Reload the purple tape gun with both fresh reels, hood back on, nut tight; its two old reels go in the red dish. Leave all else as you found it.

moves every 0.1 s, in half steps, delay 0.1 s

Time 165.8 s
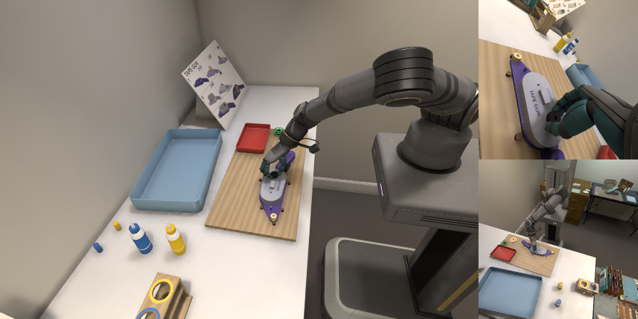C540 R513647407500600501411500455019t512523604i517555605m503556605e560554366

R501498507498360499500e454560567
R501498507498360499500
R501500507498360499500
R500500504498360499500
R500500504498360499500
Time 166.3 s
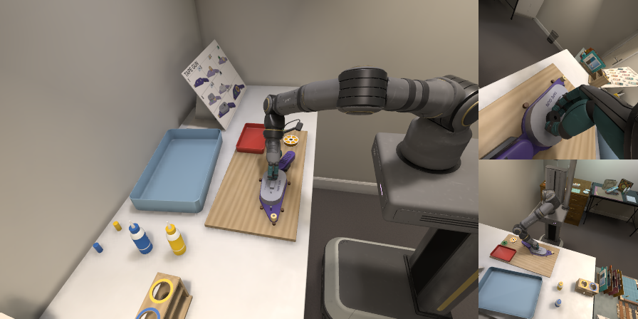C540 R513647407500600501494501400019t513523604i518555605m503555605e552566377

R500500504500360500500
R498500504500360500500
R498498504500360500500t500510497
R498498504500360500500
R499498502500360500500t500509498
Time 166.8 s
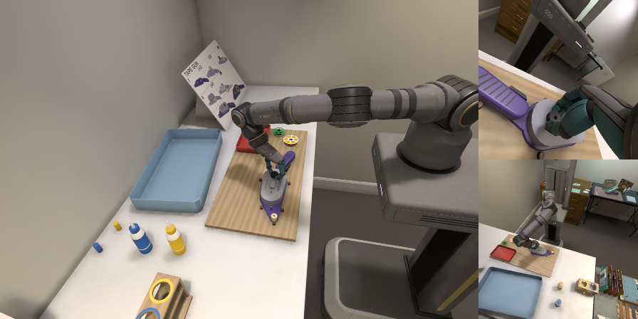C540 R513647408500600500584500445019t513524604i517555605m503556605e550575377

R497498501500360500500
R497498501501360498500
R497498501502360501500
R498498499502358501500e558476386
R500498500500358500500e574484381
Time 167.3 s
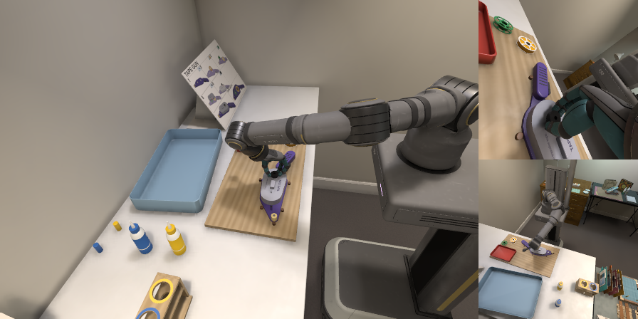C540 R513647408500600500590501544019t512523604i517555605m503556605e557573357

R500498500503358499500e581484390
R500498500502360501500e585480404
R500498500502360501500
R502498501502360501500
R504498502502362501500
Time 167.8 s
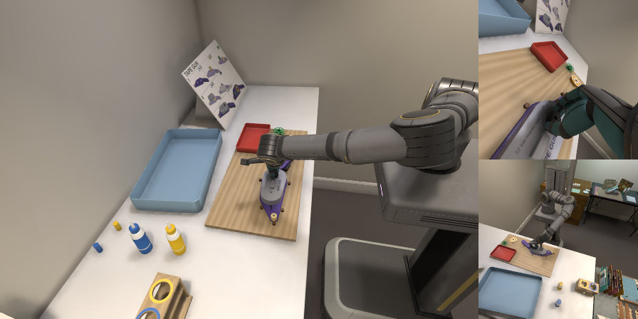C540 R512647407500600499506501600019t512523604i517555605m503556605e573565340

R506500501502376501500i500495499m501497499
R504500500502396501500
R503498499501434503500t499509498
R500496500499466502500
hold
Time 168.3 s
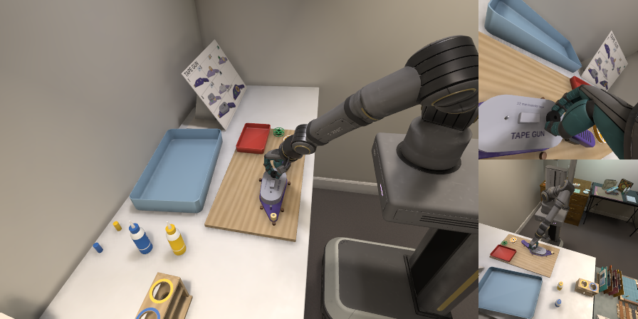C540 R513647407500600501435499576019t513523604i518555605m504556605e573543356

Rt500508498i500495499m500497499
Ri500496499
Rt500507498
Rt500504499i500498499m500499499
Rt500500501i499500500m500499500
Rt500499500i500501500m500501500
Rt500499500i500502500m500502500
Rt500498500i500502500m500502500
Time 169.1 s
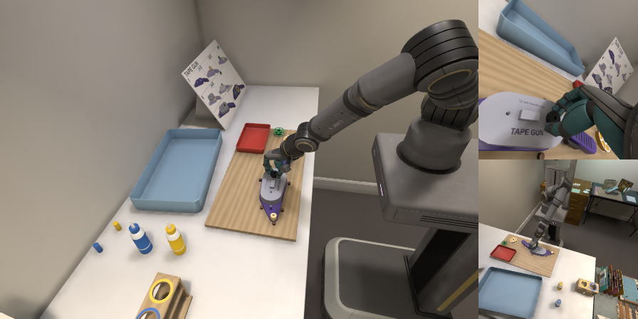C540 R513647407500600500433500574023t512521605i518557605m504558605e573542357

Rt500497500i500503500m500503500
R501498503500514500500t500495500i500505500m500504500
R503492504500542500500
R501488503500576500500t501498500
R497484501499608502500
R494486499501628503500
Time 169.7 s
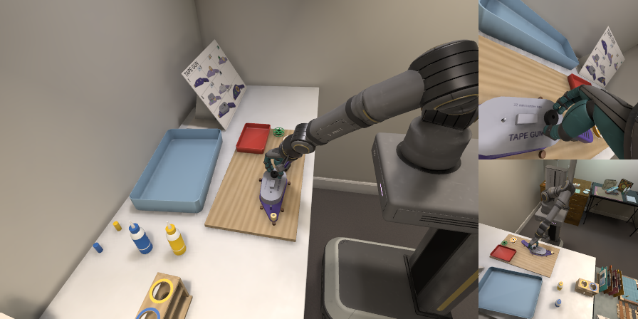C540 R513646408500600499464501593033t512517605i518562605m504562605e575556343

R496492500502638501500
R499498502503640499500
R502500505501642498500
R504500506501642498500
R504500506499642497500
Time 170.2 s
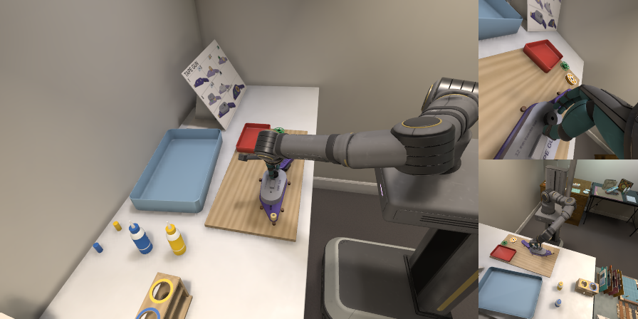C540 R512645407499600500553501585033t513517605i518562605m504562605e564576347

R505498504499642497500
R503498504498642499500
R503498504498642499500
R502498505497642501500e467476608
R503498504497642501500e481458593
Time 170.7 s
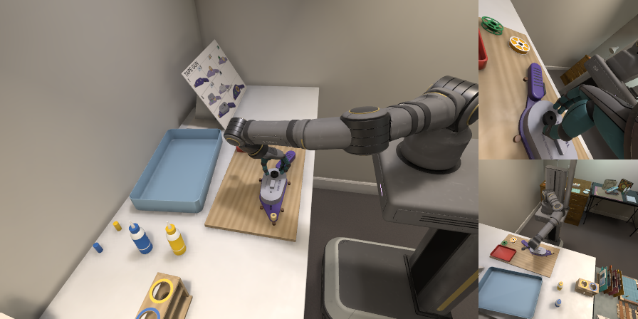C540 R513645407500600501600501496033t513517605i518562605m504562605e552578369

R503498504497642501500e490446580
R502496501497642501500
R502496501497642501500
R500498500497642501500
R500498500497642501500
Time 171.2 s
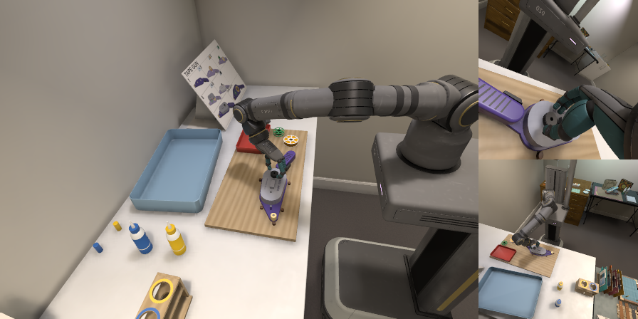C540 R513645408500600501547501412033t513517605i518562605m504562605e551567380

R500498500497642501500
R503498499500640500500
R503498499500640500500e534440454
R500498500500640500500
R500498500500640500500
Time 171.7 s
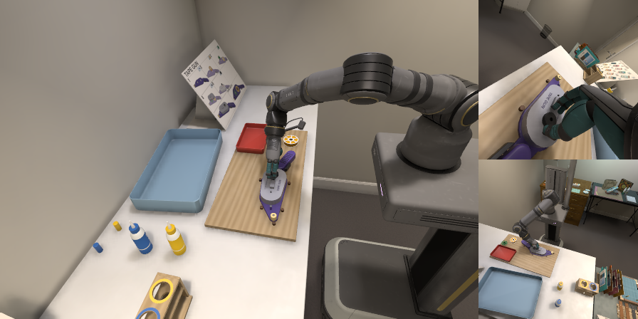C540 R513645407500600501446500416033t513517605i518562605m504562605e557554373

R500500500500640500500e555450433
R502500501500640500500
R502500501500640500500e564464429
R501498503500640500500
R499500502502640501500
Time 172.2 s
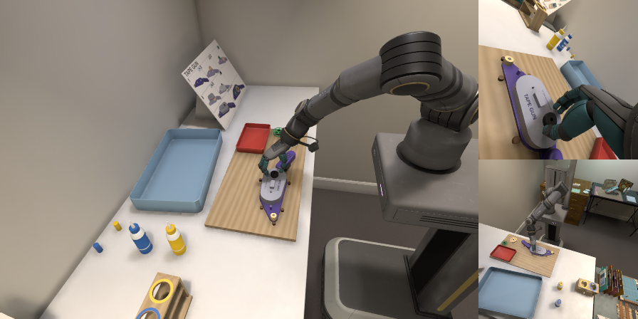C540 R513645407500600499400500505033t513517605i518562605m504562605e570544359

R497500501502640501500
R497498501504640502500
R495496502504640502500
R496496500503640499500
R498498499501640498500
